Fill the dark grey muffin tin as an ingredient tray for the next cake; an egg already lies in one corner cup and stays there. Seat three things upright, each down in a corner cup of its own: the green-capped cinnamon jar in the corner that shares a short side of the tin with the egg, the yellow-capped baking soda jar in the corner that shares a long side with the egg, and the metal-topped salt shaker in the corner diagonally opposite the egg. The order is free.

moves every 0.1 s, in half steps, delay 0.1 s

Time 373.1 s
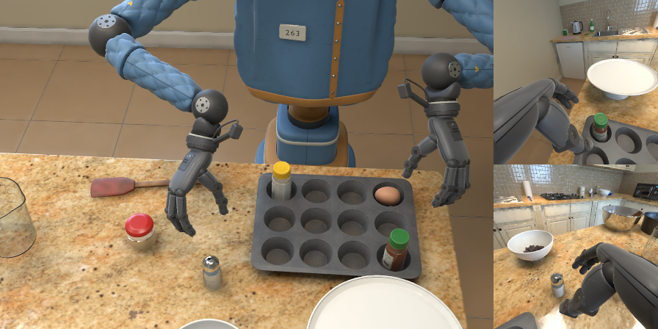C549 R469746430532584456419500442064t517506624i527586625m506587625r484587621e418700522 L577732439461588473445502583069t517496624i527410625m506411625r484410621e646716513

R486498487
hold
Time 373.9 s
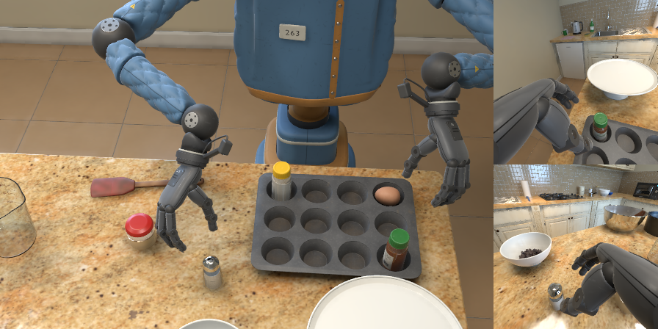C549 R466749424532584455419500442057t517509624i527583625m506583625r484584621e420701520 L577732439462588473445502583069t517496624i527410625m506411625r484410621e646716513

R523554471t499503500m500495500r500495500
R519544476t500503500i500495500m500495500r500495500
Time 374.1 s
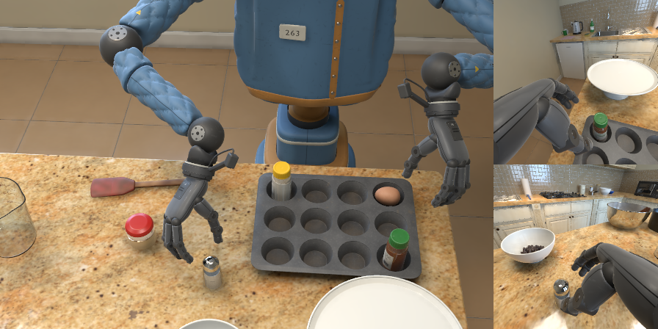C549 R469756420532584456419500442053t517510624i527581625m506580625r484581621e424704518 L578732439462588473445502583069t517496624i527410625m506411625r484410621e646716513

R514534484t500504500i500495500m500494500r500495500
R510524489t500504500i499495500m500494500r500495500
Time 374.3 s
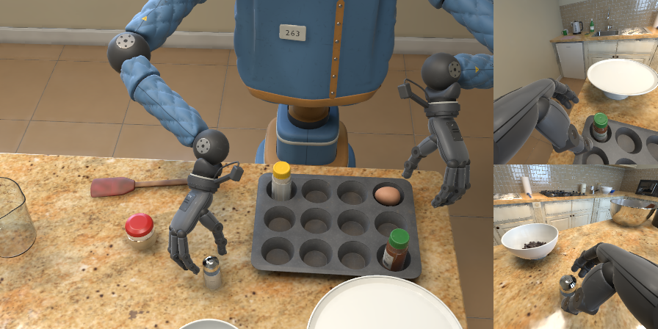C549 R471760417532584456419500442049t517512624i526578625m506577625r485578621e428707516 L578732439461588473445502583069t517496624i527410625m506411625r484410621e646716513

R507514494t500504500i499494500m500494500r500494500
R504504499t500504500i499494500m500494500r501494500
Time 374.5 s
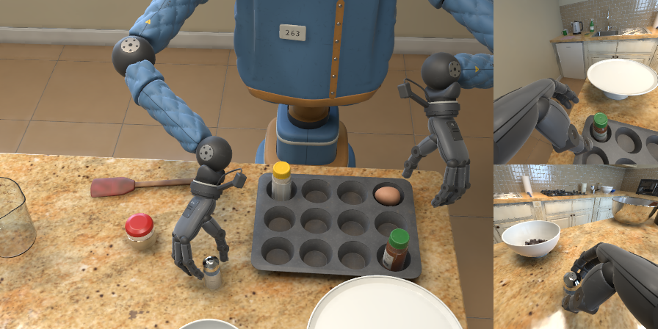C549 R472763416532584456419500442042t517515624i526575625m506573625r485575621e430708515 L578732439461588473445502583069t517496624i527410625m506411625r484410621e646716513

Rt500505500i499494500m500494500r501494500
Rt500505500i499494500m500494500r501494500
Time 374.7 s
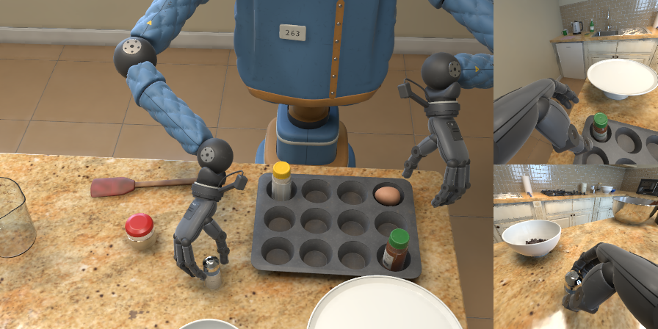C549 R472764416532584455419500442037t517517624i526571625m506570625r485571621e431709514 L578732439461588473445502583069t517496624i527410625m506411625r484410621e646716513

Rt500505500i499494500m500500499r501494500
Rt500501500i499494500r501494500
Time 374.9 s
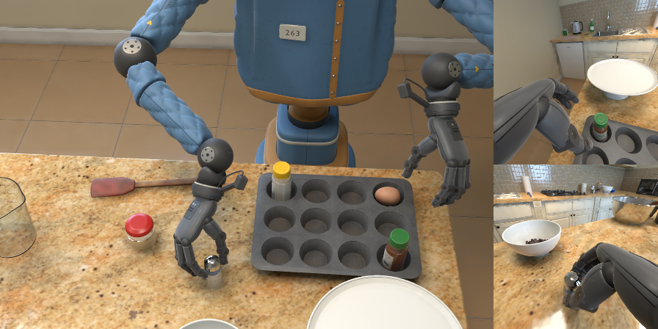C549 R472764416532584455419500442032t517519624i525566625m506567625r486566621e431709514 L578732439461588473445502583069t517496624i527410625m506411625r484410621e646716513

Rr501494500
Rt501509498i500495498m500496499
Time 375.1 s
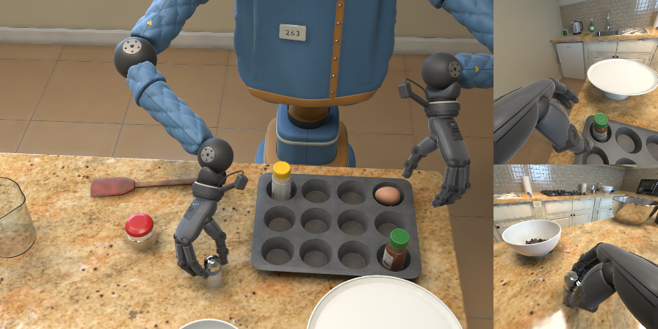C549 R472764416532584455419500442032t517519624i525565626m506569624r486563621e431709514 L578732439461588473445502583069t517496624i527410625m506411625r484410621e646716513

R499494502t501517496i499492497m500494499
R501476504t501515497i500494497
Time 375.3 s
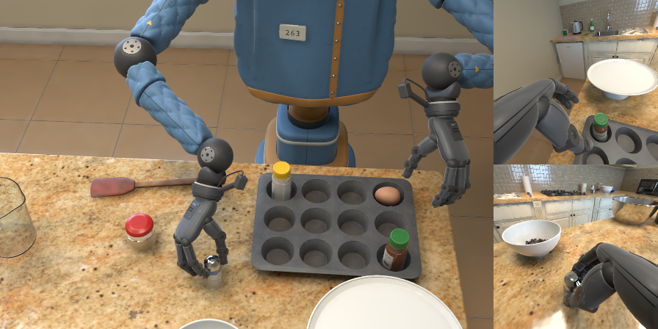C549 R472764416532584455419500442030t517520624i525565625m506567624r486561621e431709514 L578732439461588473445502583069t517496624i527410625m506411625r484410621e646716513

R505452505t501514497i499492497
R524440512500496500500t502514497i499491497m500494498
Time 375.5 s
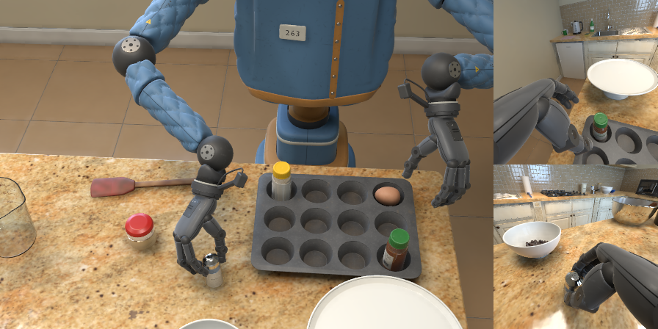C549 R472761416532584455419500442029t516521623i525566625m506567624r486560621e431708514 L578732439462588473445502583069t517496624i527410625m506411625r484410621e646716513

R547442521500492500500t502516497
R572456531500486500500t503518496i499489497m500493498e513474488
